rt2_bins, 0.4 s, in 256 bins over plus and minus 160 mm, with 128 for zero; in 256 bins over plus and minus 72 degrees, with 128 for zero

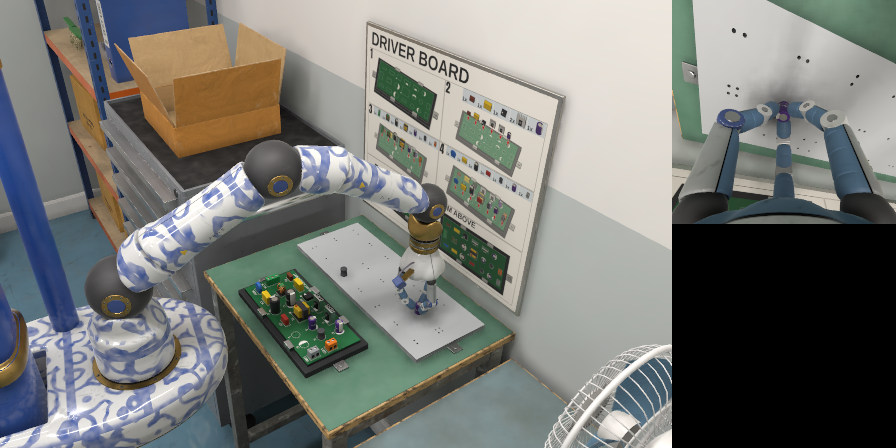R 633 -48 26, 1 1 -100, -1 100 1, 12, tips 0 -15 147, 12 7 147, -12 7 147. Base. Camera 92 -901 879, 32 77 -55, 92 -38 -1

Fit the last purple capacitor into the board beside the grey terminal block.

0 117 127 153 128 128 108 255 128 128 128 128 128 128 128 128 128 128 128 128
